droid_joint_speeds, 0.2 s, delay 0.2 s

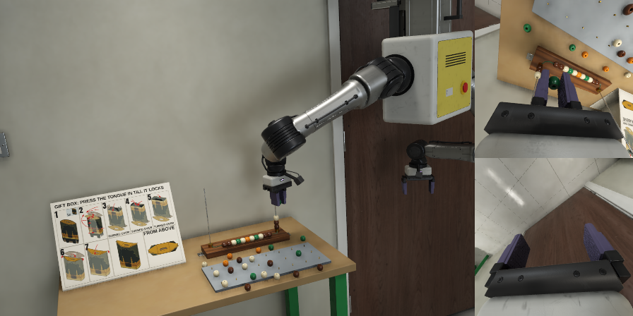R joints -41 4 -5 130 0 -89 58, 140 -220 850, 0 0 -100, 78 62 0, 94. L joints 40 66 -73 111 60 -70 40, 387 362 934, 1 0 -100, 14 99 0, 19. Torso joints 503. Base. Camera -705 1537 1503, 72 -65 -24, -69 -72 -9

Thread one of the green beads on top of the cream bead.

[0.01, 0.00, 0.00, 0.00, 0.00, 0.00, 0.00, 0.00, 0.35, -0.04, 0.27, 0.18, 0.38, -0.57, 0.42, 0.84, 0.000, 0.000, 0.000, 0.00]
